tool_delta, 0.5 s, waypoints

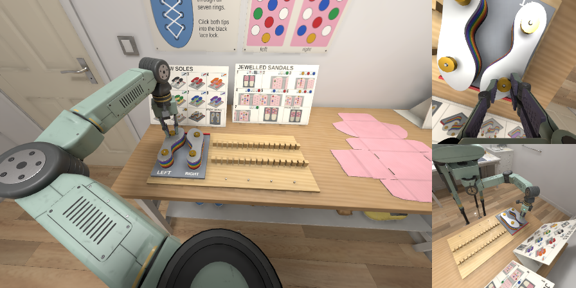R -191 401 481, 0 100 0, -95 0 -30, 25. Base. Head 3 45. Camera 497, 0 71 71, 100 0 0

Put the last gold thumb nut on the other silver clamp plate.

R500499501500500558475 B500500500
